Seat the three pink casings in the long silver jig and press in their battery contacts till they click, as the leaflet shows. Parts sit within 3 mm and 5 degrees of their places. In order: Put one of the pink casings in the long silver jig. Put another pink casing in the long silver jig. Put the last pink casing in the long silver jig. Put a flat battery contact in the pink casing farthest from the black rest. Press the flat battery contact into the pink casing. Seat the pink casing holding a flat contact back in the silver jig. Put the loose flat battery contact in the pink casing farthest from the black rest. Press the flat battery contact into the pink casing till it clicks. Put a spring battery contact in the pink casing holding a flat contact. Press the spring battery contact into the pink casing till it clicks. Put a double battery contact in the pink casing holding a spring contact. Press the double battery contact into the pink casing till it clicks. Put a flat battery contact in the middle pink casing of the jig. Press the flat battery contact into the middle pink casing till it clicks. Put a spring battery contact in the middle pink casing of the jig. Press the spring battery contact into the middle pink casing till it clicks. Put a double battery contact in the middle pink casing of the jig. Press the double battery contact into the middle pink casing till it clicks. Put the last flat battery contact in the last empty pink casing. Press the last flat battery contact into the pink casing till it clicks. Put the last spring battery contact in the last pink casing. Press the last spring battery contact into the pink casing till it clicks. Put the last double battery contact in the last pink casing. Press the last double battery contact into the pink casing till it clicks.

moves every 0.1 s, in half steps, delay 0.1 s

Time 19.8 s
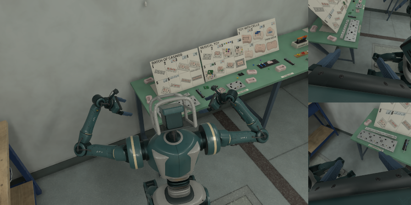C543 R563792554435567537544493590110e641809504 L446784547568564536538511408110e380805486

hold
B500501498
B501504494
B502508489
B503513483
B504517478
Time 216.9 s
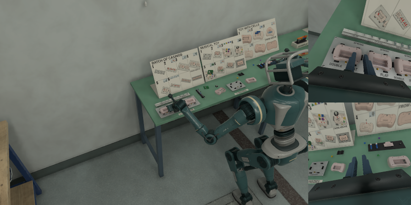C543 R722815696456556570585500553016e807790614 L512846607470571564590500543022e578849536

L504514502
L504516502
hold
hold
L504518502
L507520503
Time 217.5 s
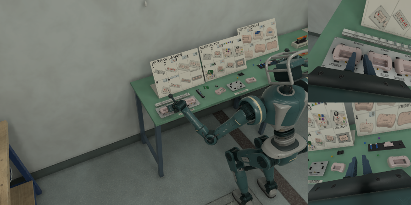C543 R722815696456556570585500553016e807790614 L512846607469570564590500543023e578849535

L507524503499502494500
L507526503
hold
hold
hold
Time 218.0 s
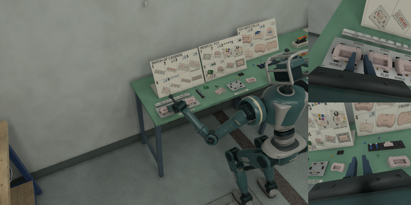C543 R722815696456556570585500553016e807790614 L512846607469569565590500543023e579850535

L506526506
L506528506
L507530507
L509532506
hold
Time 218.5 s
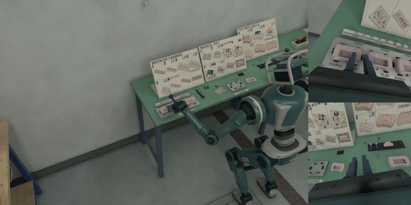C543 R722815696456556570585500553016e807790614 L512846607468569565590501544023e579850535

hold
L507534507
L509536506
L509538506495502492500
hold
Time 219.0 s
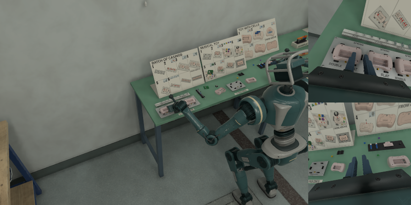C543 R722815696456556570585500553016e807790614 L512846607467569565590501544023e579850535

hold
L509542506
L509544506
hold
L509546506
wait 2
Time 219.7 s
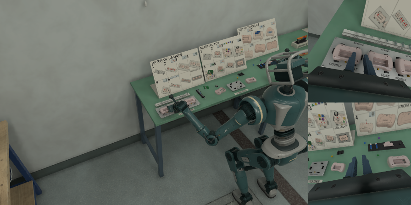C543 R722815696456556570585500553016e807790614 L512846607467568565590502544023e580851534

L504518502492502491500
L498496501491502494500e485486510
L497486499495502496500
L498484501
L500492500
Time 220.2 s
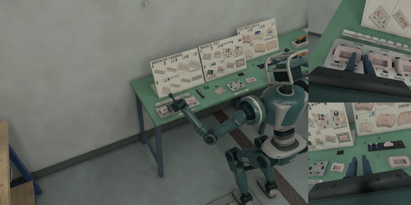C543 R722815696456556570585500553016e807790614 L512844607469571563590502543022e578849536

hold
hold
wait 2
L500498500
L499480503
L499464510501500502500
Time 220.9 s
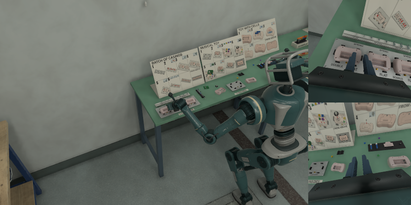C543 R722815696456556570585500553016e807790614 L512843607469571563590501543022e577848536

L498474542508502505500
L496496578515502505500e507504545
L494510593519502504500e513510555
L495512590519502507500e515510550
L496520569514502508500e515510535
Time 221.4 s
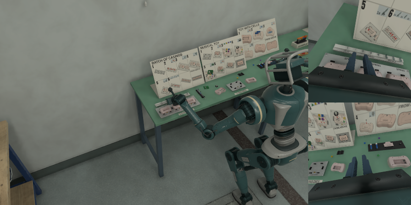C543 R722816696456556570585500553016e807789614 L511840624468563571591500541022e576847544

L497528544509502504500
L499528522506500501500
L500522507
L500514500
hold
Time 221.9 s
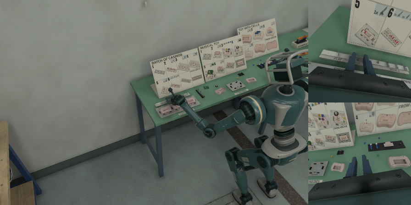C543 R722815696456556570585500553016e807790614 L510846633467557575591500541022e579849549

hold
hold
hold
L503500501
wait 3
L500502500500502500478
hold
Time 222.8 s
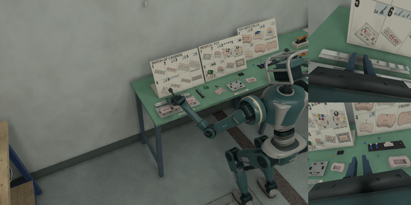C543 R722815696456556570585500553016e807790614 L511846633467557575591500541022e580849549

hold
hold
hold
hold
L499488498
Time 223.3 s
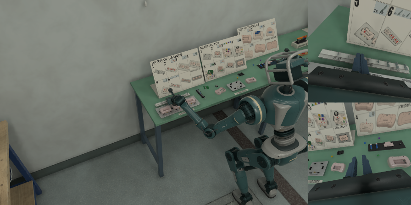C543 R722815696456556570585500553016e807790614 L511846633467557575592500540000e579849549

L501466497
L499458475500498500500
L496474437500496500500e499504468
L493490410e509514450
L492500404500498500500e510514444
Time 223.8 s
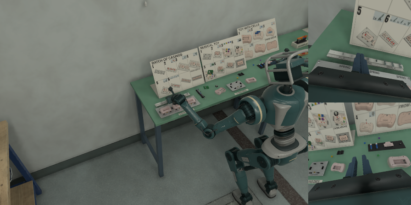C543 R722815696456556570585500553016e807790614 L510839626466557575591500542000e578848546

L492504420500498500500
L495510447500498500500
L496510472
L498508489
hold
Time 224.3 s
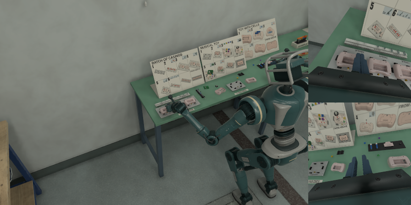C543 R722815696456556570585500553016e807790614 L508841607464557574590500543000e581851535

hold
hold
L500502500
L502506499
L502508499
L500508500
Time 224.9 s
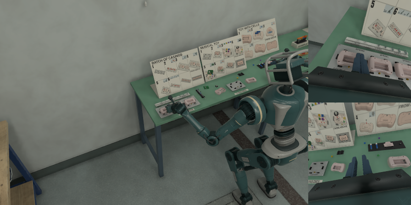C543 R722815696456556570585500553016e807790614 L509842607464557574590500543000e581852535

L500508500
L500506500
L501504502
L501504502
L501506502
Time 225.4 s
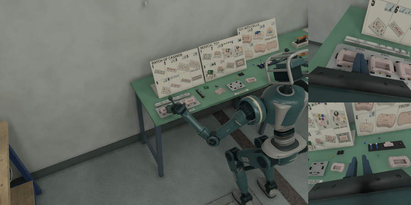C543 R722815696456556570585500553016e807790614 L509843607464557574590500543000e582852534

L500508500
hold
hold
hold
L500500500500500500522
hold
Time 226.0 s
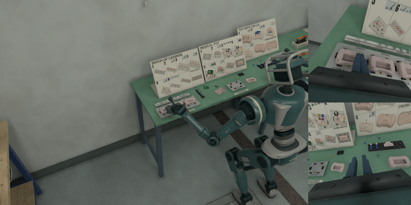C543 R722815696456556570585500553016e807790614 L509844607464557574590500543000e582853534

hold
hold
hold
hold
L502500503494500499500
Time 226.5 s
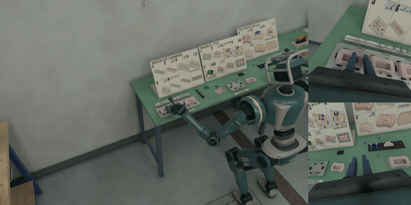C543 R722815696456556570585500553016e807790614 L509845607464557574590500543022e582853534

L508498509485500498500
L509498511478498495500
L507498507477498493500
L504502502481500493500e480482513
L503506501
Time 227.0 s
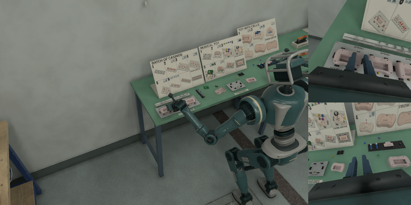C543 R722815696456556570585500553016e807790614 L510844609467569564590503544022e577848536

L501506502
L500504500
hold
hold
hold
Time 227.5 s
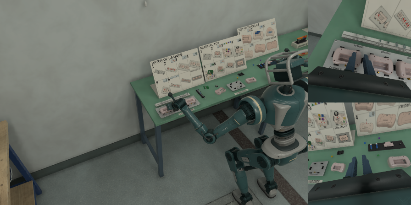C543 R722815696456556570585500553016e807790614 L511845609468571562590503543022e577848536

L500500500501500494500
L501500502504500491500
L501500502505500492500
L503504501
L503506501
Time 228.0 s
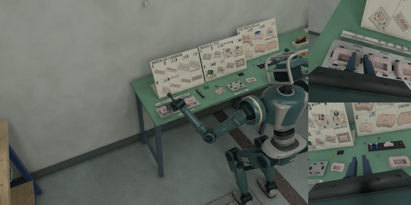C543 R722815696456556570585500553016e807790614 L511845610471571564590498543022e576848537

L503508501
hold
hold
L503508501499500498500
L504510502
L504514502
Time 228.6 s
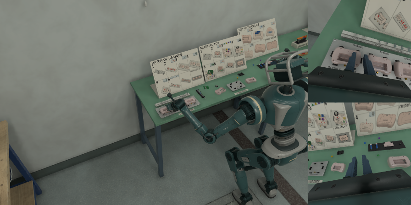C543 R722815696456556570585500553016e807790614 L511846610470570564590498544023e577848537

L505518504
L508524505
L508528505
L508534505
L509538506
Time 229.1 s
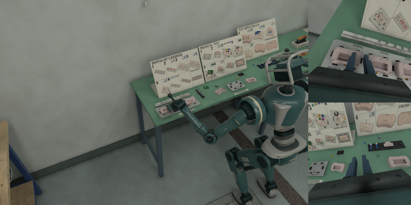C543 R722815696456556570585500553016e807790614 L511846610468569565590500544023e578849536

L509538506
L510540508
hold
hold
L504518502493502493500
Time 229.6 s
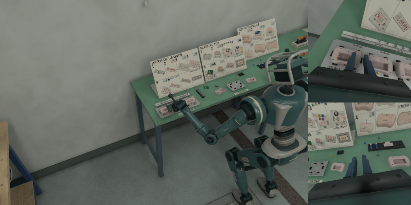C543 R722815696456556570585500553016e807790614 L511846610467568565590501544023e578849536

L499498498491502496500
L498494497493502500500
L501494494497500502500
L504496491499500503500
L505500490
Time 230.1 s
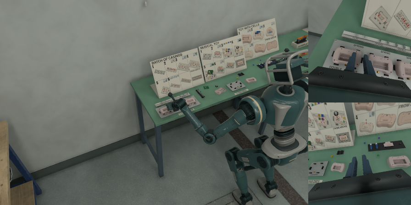C543 R722815696456556570585500553016e807790614 L511845609467571562590503544022e577848535

L505502492501500497500
L503502498
L501504502501500497500e504504507
L501508502
hold
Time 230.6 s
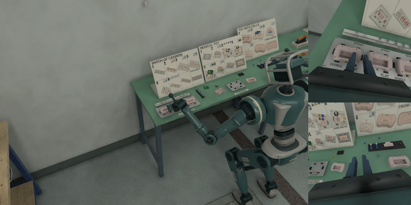C543 R722815696456556570585500553016e807790614 L512846607468571563590502544022e578849535

hold
hold
L500504500
L497504499
L496504500
